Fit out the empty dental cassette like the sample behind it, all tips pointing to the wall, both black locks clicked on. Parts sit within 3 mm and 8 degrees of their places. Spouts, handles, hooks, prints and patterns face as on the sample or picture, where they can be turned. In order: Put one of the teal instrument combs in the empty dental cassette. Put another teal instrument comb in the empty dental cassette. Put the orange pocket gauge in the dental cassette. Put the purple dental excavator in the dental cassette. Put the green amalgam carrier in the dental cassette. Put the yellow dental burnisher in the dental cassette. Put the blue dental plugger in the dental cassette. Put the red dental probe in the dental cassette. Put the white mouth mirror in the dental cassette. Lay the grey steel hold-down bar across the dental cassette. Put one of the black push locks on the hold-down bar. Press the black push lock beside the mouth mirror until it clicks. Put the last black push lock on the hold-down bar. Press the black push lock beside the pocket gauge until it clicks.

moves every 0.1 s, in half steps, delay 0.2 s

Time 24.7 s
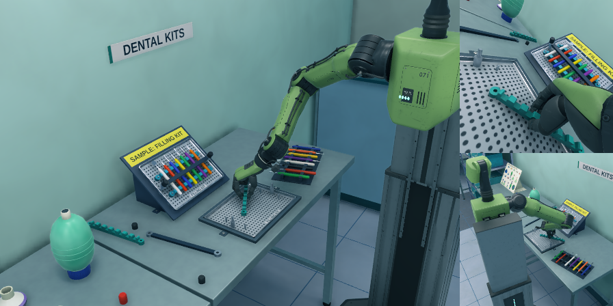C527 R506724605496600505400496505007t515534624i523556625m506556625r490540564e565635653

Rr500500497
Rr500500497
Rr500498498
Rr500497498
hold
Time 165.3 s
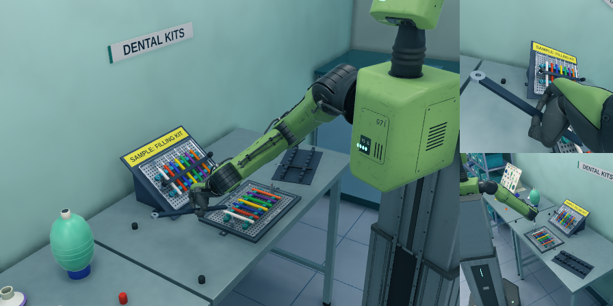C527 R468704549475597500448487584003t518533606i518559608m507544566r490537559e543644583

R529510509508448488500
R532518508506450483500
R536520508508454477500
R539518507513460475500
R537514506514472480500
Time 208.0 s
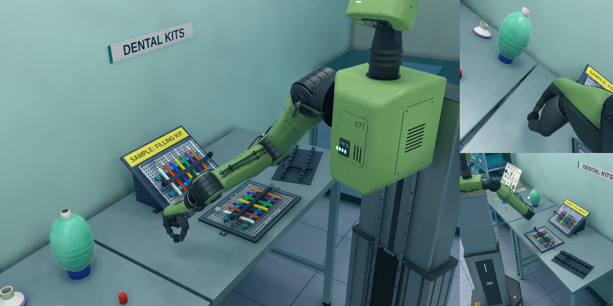C527 R455708525496600502415496552006t515533624i516563625m507544567r490538558e529659566

R501500503500500500500 B500500463
B500500453
B500500445
B500500437
R502500501 B500500431
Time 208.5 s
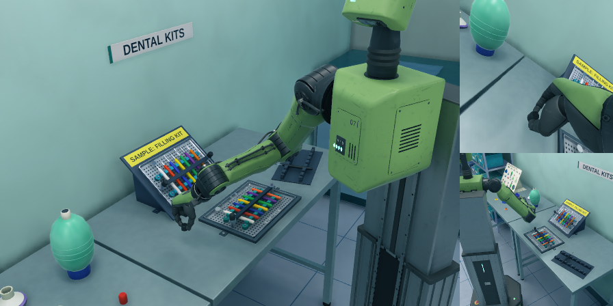C527 R461708544497600503423496564006t515533624i516563625m507544567r490538558e541659574

R502500501500502500500 B500500425
B500500421
B500500419
B500500418
B500500418
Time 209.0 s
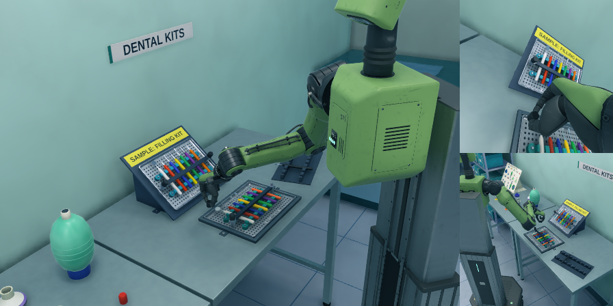C527 R482708577498600504444496583006t515533624i516563625m507544567r490538558e566659583

B500500420
B500500424
B500500429
B500500436
B500500443
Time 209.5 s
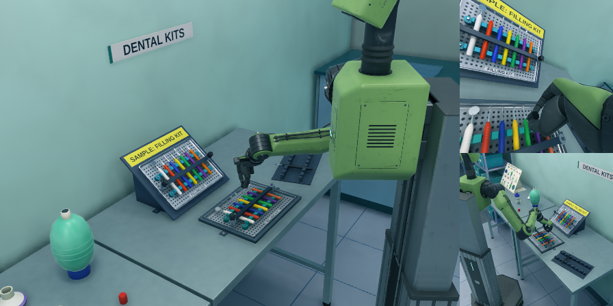C527 R512708603499600504470496595006t515533624i516563625m507544567r490538558e594659586

B500500452
B500500461
R498498499 B500500471
B500500482
B500500492
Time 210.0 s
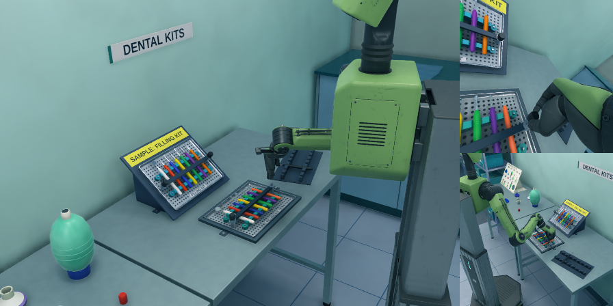C527 R532708615500600504486496599006t515533624i516563625m507544567r490538558e611659583

R496500498500498500500
hold
hold
hold
R496510498498498499500
R491520496496498500500
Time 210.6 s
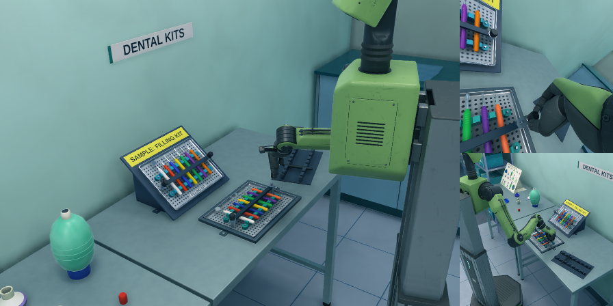C527 R533708615499600504487496599006t515533624i516563625m507544567r490538558e612659583

R489522495496498500500
R491518496496498498500
R496510498498498499500
R498502499
hold
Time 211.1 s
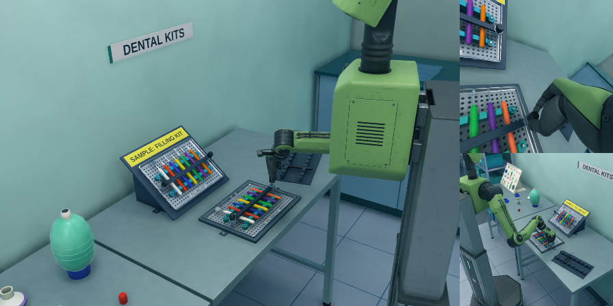C527 R531713614500600501485499599006t515533624i516563625m507544567r490538558e610662580

hold
R501502498
hold
R501506498500498500500
R501508498
R500508500500498500500
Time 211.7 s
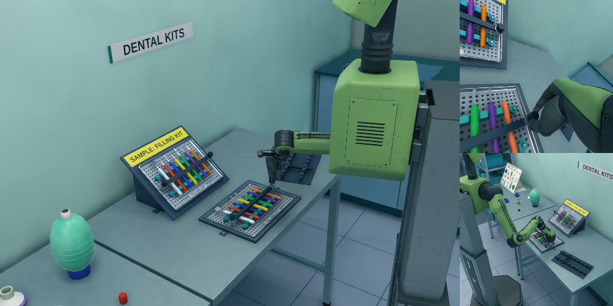C527 R532713614500600501484499599006t515533624i516563625m507544567r490538558e610662580

R500510500500498500500
R500512500498496499500
R501512498
hold
hold
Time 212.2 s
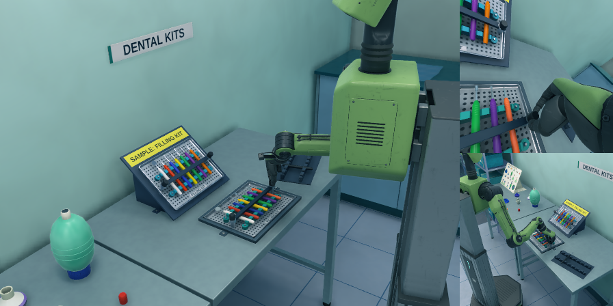C527 R532716614500600500482500598006t515533624i516563625m507544567r490538558e610662579

hold
Rt501505499i501494499
Rt500499500i500499500
Rt500498500i500501500
Rt500497500i500503500
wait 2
Rt500497500m500500502r500501502
Rt500496500i499500500m500499505r500501504
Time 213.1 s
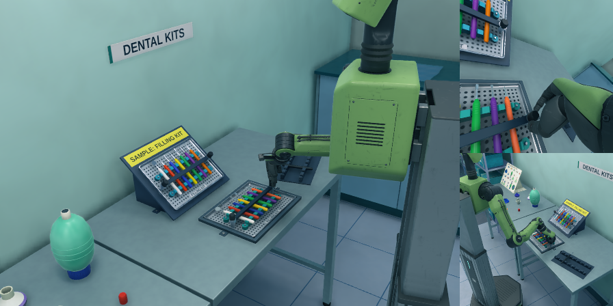C527 R532716614500600500482500598011t515530624i516567625m507544567r490538558e611662579

Ri499501500m500500505r500502506
Rm500500502
Rm500500502r500501503
Rm500500502r500500502
hold
R499496502m499500502r500500501
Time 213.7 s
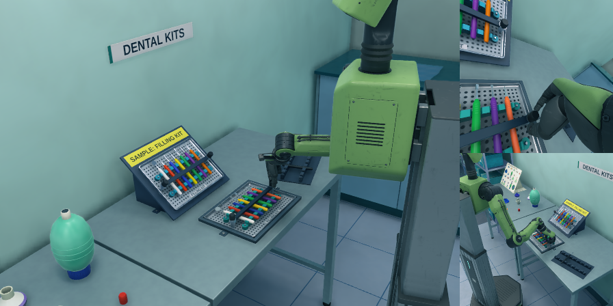C527 R532716614500600500482500598015t515526624i515568625m507543573r490540565e611662579

R499486502502504501500
R497480501502508501500
R497478501501508498500
R497482501501506498500
hold
hold
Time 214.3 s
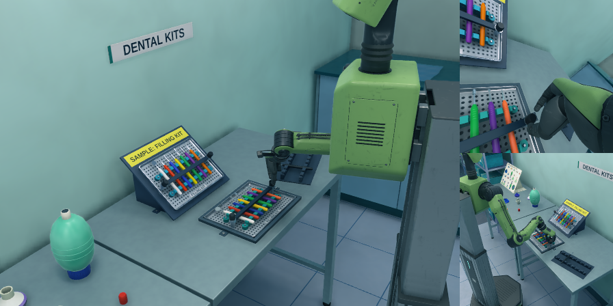C527 R531712614500600501486500599015t515526624i515568625m506543574r490540566e609662580

hold
Rt500504500i500496500
hold
hold
Rt500503500i500496500
Rt500503500i500496500
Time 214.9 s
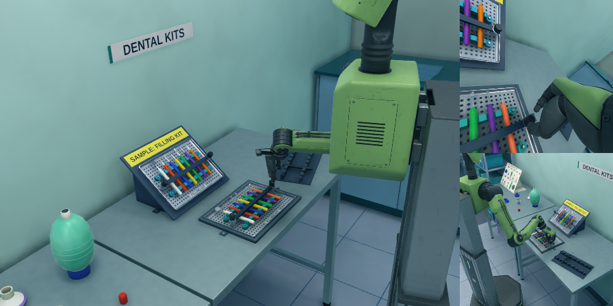C527 R531712614501600501487499599010t515529624i516565625m506543574r490540566e609662580

Ri500496500
Rt500503500i500496500
Rt500503500i500496500
Ri500496500
Rt499503500i500497500
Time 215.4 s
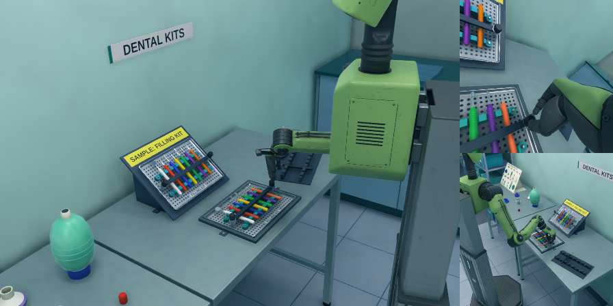C527 R531712614501600501487499599003t515533624i516559625m506543574r490540566e609662580

Rt499503500
Rt500501500i500498500
Rt501506498i501492497m500500498r500500499
Rt500501500i500498500m501500500r500501500
Rt501505499i501495498m500500499r500500499
